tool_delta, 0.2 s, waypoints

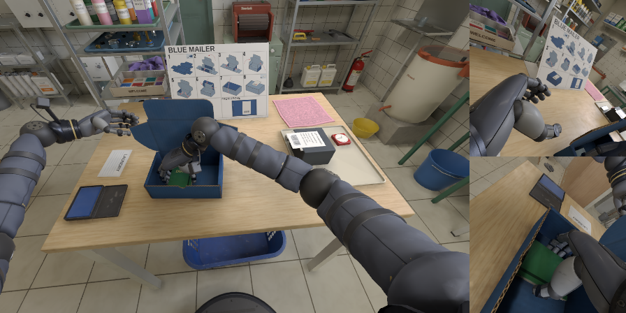R -179 515 362, 0 100 0, -100 0 0, 70, tips 15 4 124, 21 89 125, 4 89 125, -12 89 122, -28 84 109. L -343 398 498, 94 34 0, -1 0 -100, 56, tips 15 -11 124, 21 -82 126, 4 -82 125, -13 -82 122, -27 -85 109. Base. Camera 532, 0 74 67, 100 0 0

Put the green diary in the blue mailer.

R500500500500500500503t500497500i500502500m500502500r500502500l500503500 L500500500500500500501t500500500i500500500m500500500r500500500l500500500 B500500500
